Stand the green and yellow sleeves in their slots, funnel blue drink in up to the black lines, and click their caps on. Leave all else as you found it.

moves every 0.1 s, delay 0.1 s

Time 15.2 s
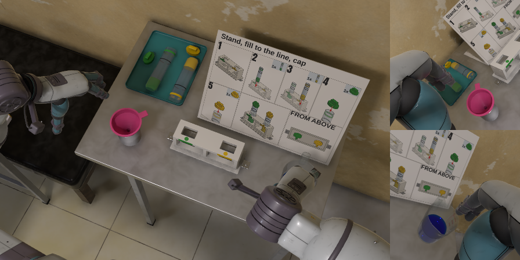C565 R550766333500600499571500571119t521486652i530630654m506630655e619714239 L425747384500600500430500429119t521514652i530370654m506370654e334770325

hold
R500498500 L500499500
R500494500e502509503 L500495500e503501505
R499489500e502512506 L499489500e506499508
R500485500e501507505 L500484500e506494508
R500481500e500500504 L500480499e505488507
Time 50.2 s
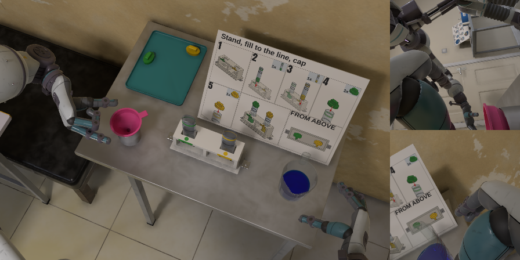C565 R581791336449553567580500561119t521488652i530626655m506629654e618729180 L434781393593536489503521598077t521508653i521376654m509446592e351690352

L486502513513507507500
L491501509510506506500
L494501505507504504500
L497501502
L499500501501500501500
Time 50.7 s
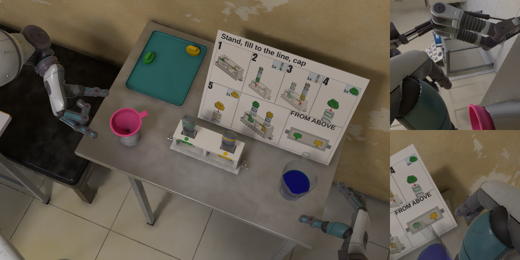C565 R581791336449553567580500561119t521488652i530626655m506629654e618729180 L426783399587548487514501599077t521508653i521376654m509446592e352685352

L500500500
hold
hold
hold
R495504507 L508508500499500499500
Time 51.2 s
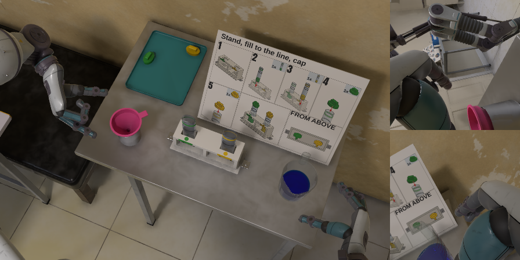C565 R581791336449553567580500561119t521488652i530626655m506629654e618729180 L426783399586549488514501599077t521508653i521376654m509446592e352684352

R491509513 L516515500497500499500
R486514518 L522519499497500499500
R485514521500500501500e495514523 L525516499t500499500i500503501
R485516520e494514524 L526516497t500496500i500507501
R487515518500500500500i500500499m500498500e493515521 L526514496t500492500i500510500
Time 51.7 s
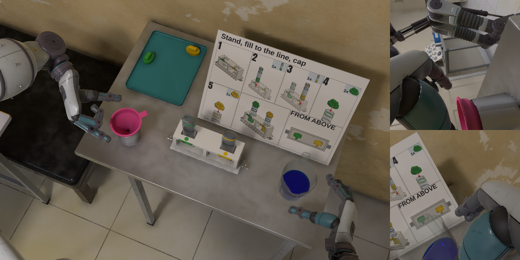C565 R574797344448553567579501561119t521488652i530626655m506629654e617734188 L436791398587548486514504599075t521508653i521378655m509446592e351701351

R486515518t500503501i500497500m500495500e493516520 L523512496t500490500i500510500
R486514518m500495500e492515520 L517509496500500500500t500490500i500509500
R488512515t500506501i500501499m500495500e493513516 L509506498t500490500i500509500
R492507511i500504498m500495500e494509512 Lt500490500i500509500
R495505505t500504500i500505498m500495500e497505506 Lt500497500i500502500
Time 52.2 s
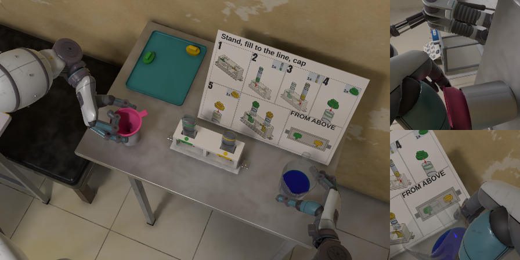C565 R568804353448553567579501561106t522493654i530618657m506622654e613742198 L445796397587548486514504599053t522493654i521394655m509446592e352714350

Rt500503499i500510497m500495500 Lt501483499i502516499m500500497
Rt500503499m500495500 Lt501471497i503529496m500501496
Rt500504500m500495500 Lt501467496i503532495m500500496
Rt500506500m500495500 Lt502465494i504534494m500500496
Rt500506500m500495500 Lt502472496i503527496m500500496
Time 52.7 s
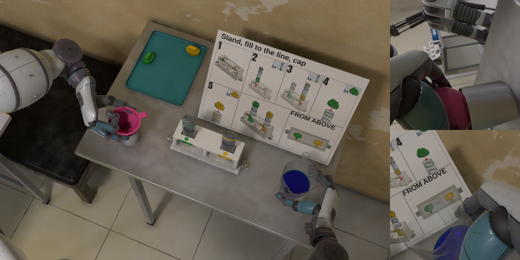C565 R567805354448553567579501561098t522500653i529623655m506613654e612743200 L445796397587548486514503599042t521486653i522400654m509446587e352714350

Rt500505500m500495500 Lt502480498i502520498m500500496
Rt499500500m500495500 Lt501487499i501513499m500500496
Rm500495500 Lt500491499i500509499m500500496
Rm500495500 Lt500493500i500507500m500500496
Rm500499500 Lt500494500i500505500m500499498
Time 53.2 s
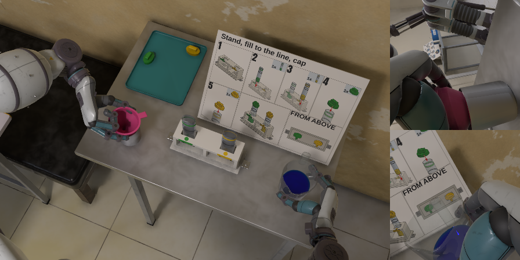C565 R567805354448553567579501561092t521502653i529623655m506607654e612743200 L445796397587548486514503599044t521487653i521400654m509446581e352714350

Rt501513501i500496501m500497500 Lt500495500i500504500m500499500
Rt501527500i500488503m500492499 Lt500496500i500504500m500499503
Rt502537497i500481503m500488498 Lm500500504
Rt502533497i500486502m500485498 Lt501494500i501507500
Lt501491500i501509500m499500500
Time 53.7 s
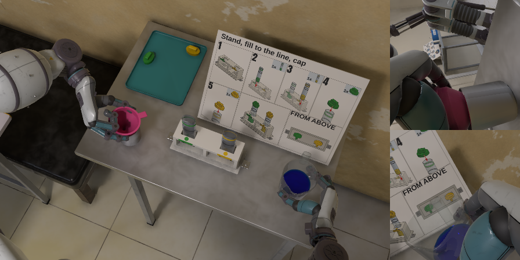C565 R567805354448553567579501561084t521507654i529616657m506607654e612743200 L445796397587548486514503599046t521488653i521398655m509445583e352714350

R499498500t501534497 L500498500t501489499i501511499m500500497
R499490500t501534496 L500490500
R499480501501501499500 L500480500m500499497
R496471505503504498500e502493504 L500472500t500492500i501507500
R491470510504507496500 L500469499t500494500i501505500
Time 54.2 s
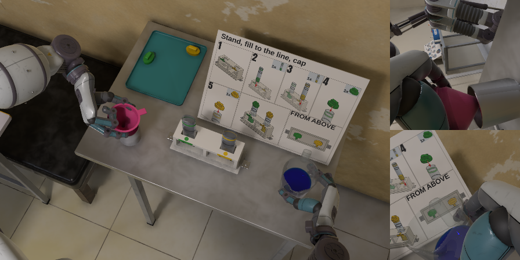C565 R567800355450553568580499560083t520507653i529615658m506606655e613742200 L445790397587548486514503599045t522488653i521399654m509444580e351709350

R487472516505509495500 L501467499t500495500i501504500m500501502
R483477520506510495500t504535497 L504469498500499500500t500496500i500503500m500501504
R482478524507510495500e486519527 L515474491500493500500m500501505
R481480525506509495500e485516532 L527479484500487500500i500504500e505441500
R481480525506509495500e483515534 L533478483500484500500t500493500i500507500
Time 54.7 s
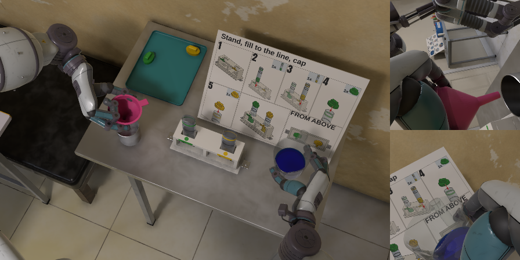C565 R560786365467549581589487545083t520506653i529614658m506606655e608747209 L450774395587548493507503600046t521488653i522398654m509445584e352686352

R480482524505509496500e481515534 L534474485500483500500t500492500i500508500m500500498
R479481525505509496500e479514535 L535471489500483500500t501491500i501509500m500500497
R479482526505509496500e477513537 L538471492500484500500t501492500i501508500m500500496
R478483526505509496500t505535497i500490501e476511538 L540472494500485500500i501507500m500499497
R478484525505509496500e474510538 L541473495500486500500t500493500
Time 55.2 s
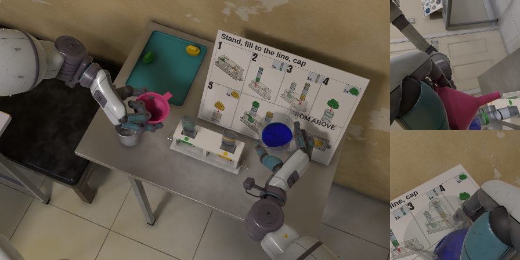C565 R550776379484543589593477528083t520506653i529614658m506606655e598754228 L470760390585549520476503597046t522488653i522399655m509445581e353663349

R478483525505509496500e472509537 L541477497501489501500i500506500m500499500
R478483525505509496500e470508538 L539482498501492501500m500500501
R477483525505509496500e469506538 L530492499
R477483524505510496500e467504538 L520500500i501508500
R476482523505510496500e464502538 L510501501500501499500t501492500
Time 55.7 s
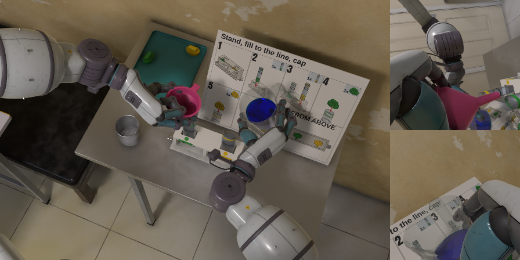C565 R539767393502535593594468510083t521506653i529614658m506605655e583758248 L489752389580551533462501592046t521488653i521398655m509444581e356660350

R476481522505511495500e462500537 Lm500500499
R478480520506512495500e461498536
R480480518506512496500e462496533
R486484513505509497500e470496525
R491489508503506498500e481497516
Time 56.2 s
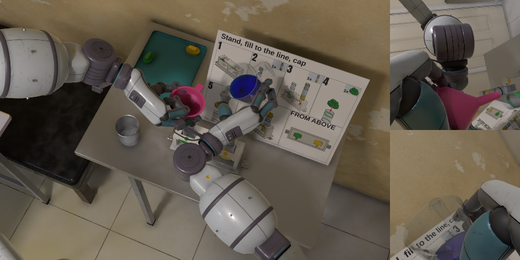C565 R529757404524525594591461487083t521506653i529614658m506605655e563758267 L491752390580550532462501593046t522488653i522399655m509445580e356663352

R497495504501504498500t502535496i500488501m500489498
hold
hold
hold
R497492503499502498500 L501501499502501499500
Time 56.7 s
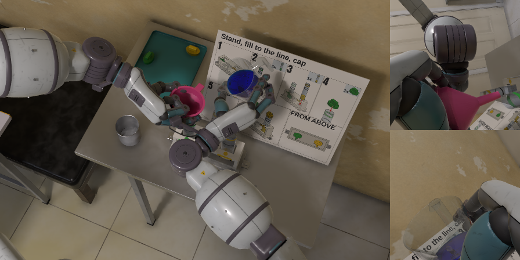C565 R528755405524522595591460486083t520505653i529613658m505605654e560757270 L491752390581550530464502593046t522488653i522399655m509445579e356663352

R496484504500499497500 L502502501502504497500
R497479505501497496500e507488504 L502502503502507496500
R497478505501494496500e513486502 L501502503501508496500
R495479505501492496500t505536497e515486499 L501501503501509495500
R495482504501492496500e515487498 L501502503501509495500
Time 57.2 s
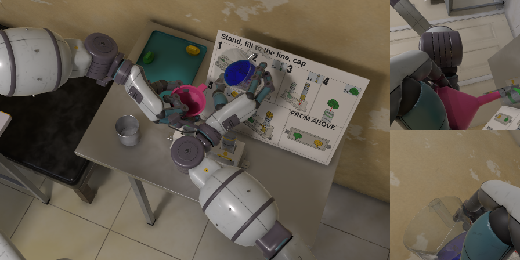C565 R525746408517519597589455493083t520505653i529613658m505605654e563753271 L492752391587544522475502597046t522488653i522399655m509445580e356671353

R493486504501492496500 L500502503501508495500
R492489504501492497500 L500502503501507496500e504514506
R492490504502492497500 L500501503501506496500
R491490504502491497500 L501501502501506496500
R491491504502491497500 L502501501501505497500
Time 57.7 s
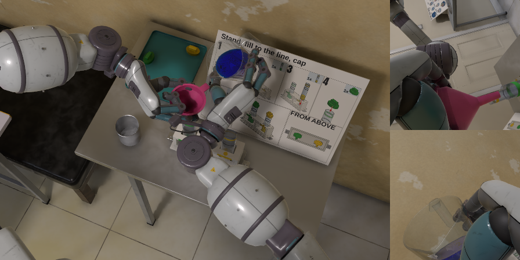C565 R520739411502516599586449506083t520505653i529613658m505605654e570746270 L492753392593535508490502600046t522488653i522399655m509445580e359680357

R492491503502492497500
R493494502501494498500
hold
R499498500
hold
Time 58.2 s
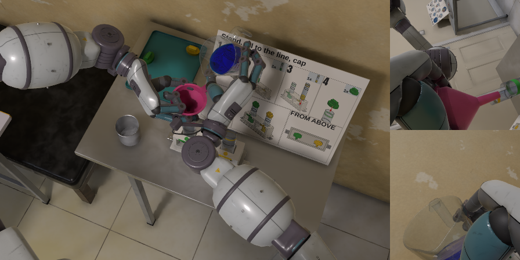C565 R517736412494514599583446513083t520505653i529613658m505605654e572745270 L492753392594534507492501600046t522488653i522399655m509445580e361679359

R501499500500499500500
hold
hold
hold
hold
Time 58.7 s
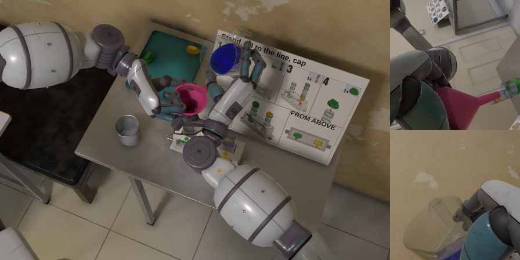C565 R517736412493514599583446514083t520505653i529613658m505605654e572744270 L492753392594534507492501600046t522488653i522399655m509445580e361679359

hold
hold
hold
hold
hold
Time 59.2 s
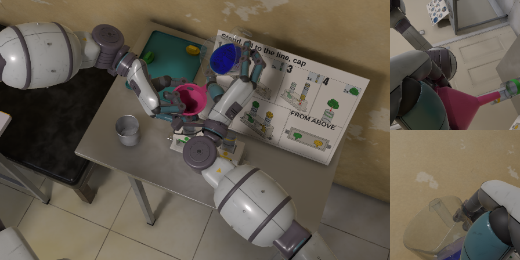C565 R517736412493514599583446514083t520505653i529613658m505605654e572744270 L492753392594534507492501600046t522488653i522399655m509445580e361679358

hold
hold
hold
Rt505536497i499490501
hold
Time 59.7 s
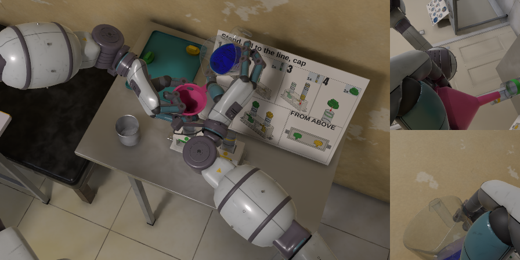C565 R517736412493514599583446514083t521505653i529613658m505605654e572744270 L492753392594534507492501600046t522488653i522399655m509445580e361679358

R499502498501500499500e501498501 L499503499
R498509496e500502499 L499510497
R497514495501500498500e499506497 L499515497
R496515495502500497500e498507497 L500515499
R495513495503499497500e498506498 L500514500
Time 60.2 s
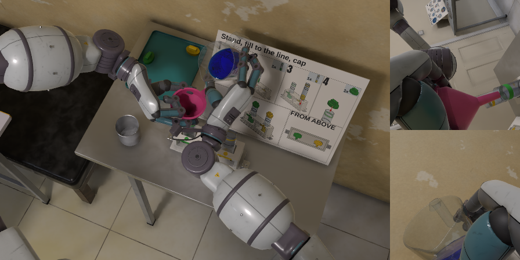C565 R516741410494512599582443512083t521505653i528613658m505605654e572746269 L492758391594534507492501600046t522488653i522399655m509445580e362679360

R494513494503499497500e498506498 L500513499
R494509494503500496500 L500509499
R494503494503500495500
R494499494503499496500 L499501500
R495498495503499497500
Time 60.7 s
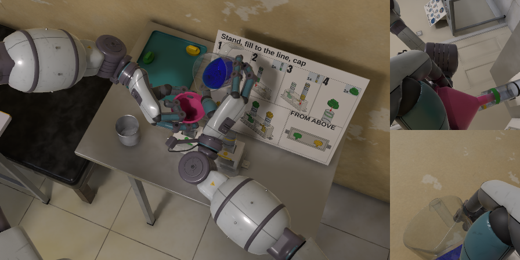C565 R513745407494508599577437510083t521505653i528613658m505605654e571748268 L492762391594534507492501600046t522488653i522399655m509445580e364679361

R496499496502500497500 L500500499
R498500497502500498500
R499500498
hold
hold
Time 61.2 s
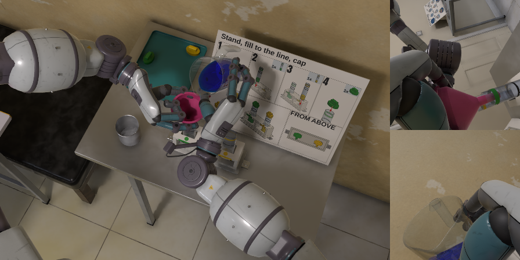C565 R511745406493505600575435508083t521505653i528613658m505605654e571749268 L492762391594534507492501600046t522488653i522399655m509445580e364679361

hold
hold
Rt503536497m501490499
hold
R500499500500500499500
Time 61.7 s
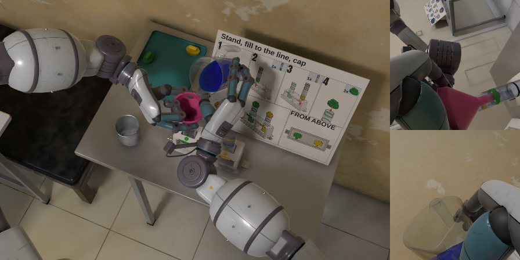C565 R511745406493505600575435508083t521505653i528613658m505605654e571749268 L492762391594534507492501600046t522488653i522399655m509445580e364679361

hold
hold
hold
hold
hold
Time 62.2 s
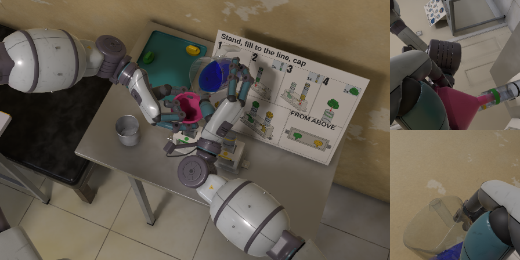C565 R511745406493505600575434508083t521505653i528613658m505605654e571749268 L492762391594534507492501600046t522488653i522399655m509445580e364679361

hold
hold
hold
R499494497502499498500
R499490495503499495500
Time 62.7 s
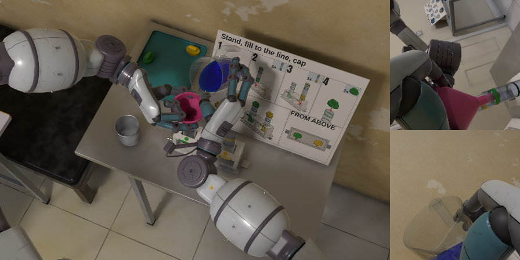C565 R511744405493504600574433508083t521505653i528613658m505605654e572748268 L492762391594534507492501600046t522488653i522399655m509445580e364679361

R500492496504499494500t502536497i501490501e506491501
R499496498504499495500
R499498500503499496500
R499498500503500497500
hold
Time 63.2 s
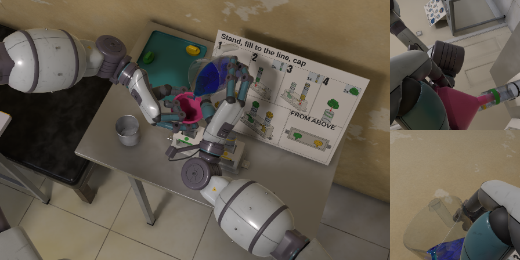C565 R511742404492499600568427505083t520505653i529613658m505605654e573746268 L492762391594534507492501600046t522488653i522399655m509445580e364679361

R499499500501500499500
R500499500
hold
hold
hold
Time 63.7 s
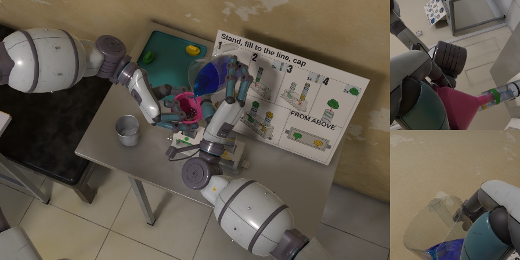C565 R511741404492498600567426504083t520505653i529613658m505605654e573746268 L492762391594534507492501600046t522488653i522399655m509445580e364679361

hold
hold
Rt504536497
R500499500501500499500
R500498499502500498500
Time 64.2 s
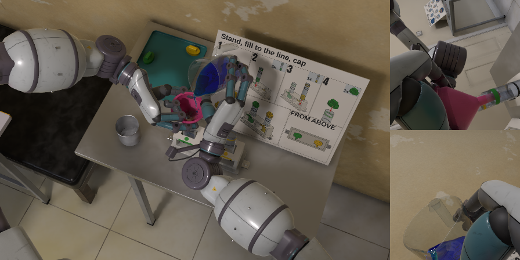C565 R511741404492497600567425503083t520505653i529613658m505605654e573746268 L492762391594534507492501600046t522488653i522399655m509445580e364679361

R500499499502500498500
R500499500
hold
hold
hold
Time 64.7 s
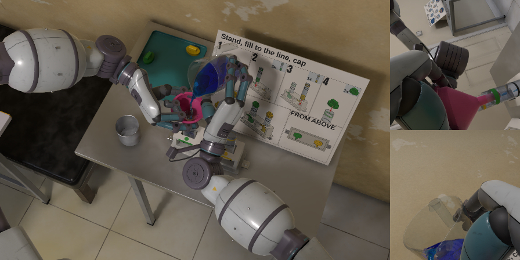C565 R511741404492496600565424502083t520505653i529613658m506605654e573746269 L492762391594534507492501600046t522488653i522399655m509445580e364679361

hold
hold
Rt505537497
hold
hold
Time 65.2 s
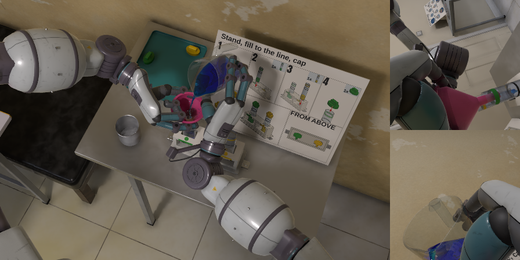C565 R511741404492496600565424502083t521505653i529613658m506605654e573746269 L492762391594534507492501600046t522488653i522399655m509445580e364679361

hold
hold
hold
R500499500501500499500
hold
